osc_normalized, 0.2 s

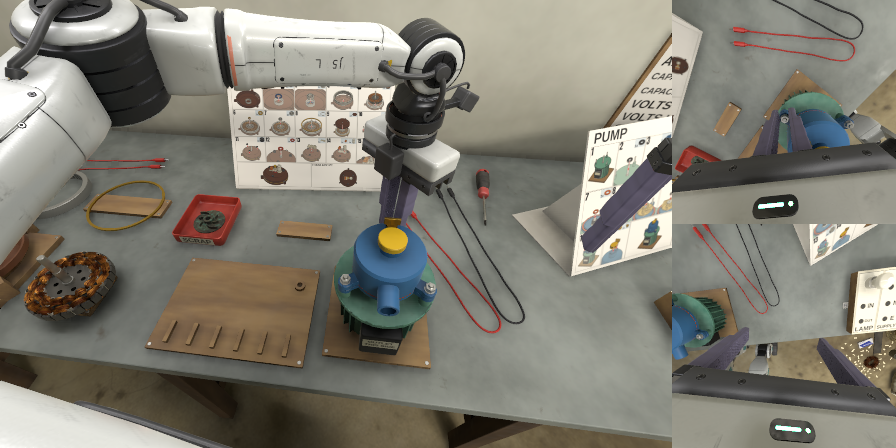R 441 -287 278, 0 0 -100, -11 -99 0, 128. L 506 19 182, 0 0 -100, -61 -79 0, 18. Base. Head 15 48. Camera 146 20 560, 65 17 -74, 26 -97 0

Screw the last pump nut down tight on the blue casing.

[0.000, 0.000, 0.000, 0.000, 0.000, 0.000, -1.00, 0.009, 0.020, -0.001, 0.001, 0.000, 0.659, 0.72, 0.000, 0.000, 0.000, 0.000, 0.000]
